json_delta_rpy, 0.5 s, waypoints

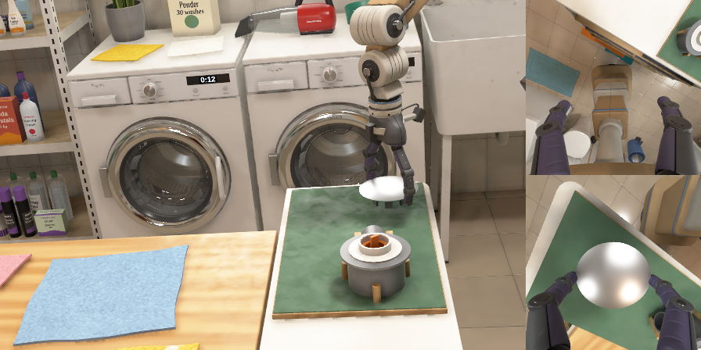R 247 -528 66, 0 0 -100, -4 100 0, 103, tips 0 -61 146, 0 59 147. L 283 -29 292, 0 0 -100, 0 -100 0, 126, tips 0 75 146, 0 -74 147. Base. Camera 934 606 711, -33 -85 -41, -91 40 -11

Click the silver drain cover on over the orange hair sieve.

{"right": {"position": {"x": 104.7, "y": 140.1, "z": 73.8}, "rotation": {"roll": 0.1, "pitch": 0.2, "yaw": 0.1}, "grip": 0.70, "thumb": {"thumb_x": 0.0, "thumb_y": 15.2, "thumb_z": 1.2}, "index": {"index_x": 0.0, "index_y": -22.1, "index_z": 1.0}}, "left": {"position": {"x": 0.2, "y": 0.0, "z": -0.1}}, "base": {"forward": 0.1, "left": 0.0, "turn_left": 0.0}}
